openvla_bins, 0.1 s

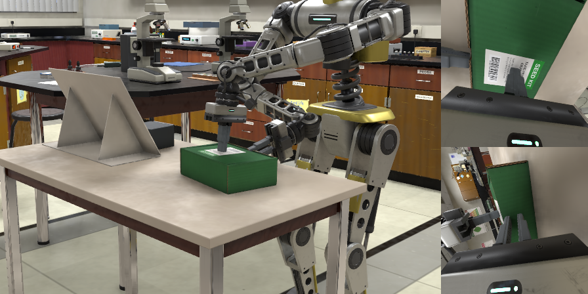R 90 20 1739, -85 41 -33, 27 88 39, 14. L 5 1 1676, -11 98 15, -82 0 -58, 0. Base. Camera 454, 1 -98 -22

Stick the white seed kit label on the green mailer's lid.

128 128 128 128 128 128 33 134 127 132 130 128 126 0 128 128 128
